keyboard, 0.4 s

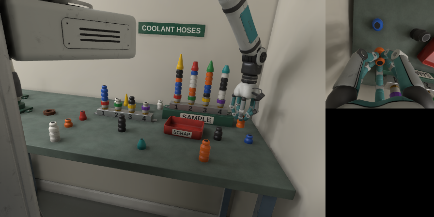R 357 289 773, 0 100 0, -66 0 75, 17, tips 0 -16 146, 16 -5 146, 9 14 147, -10 13 147, -16 -6 147. Base. Camera 1231, 2 33 94, 100 -6 0

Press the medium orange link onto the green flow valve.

> a97 r19 w9 e5 z20
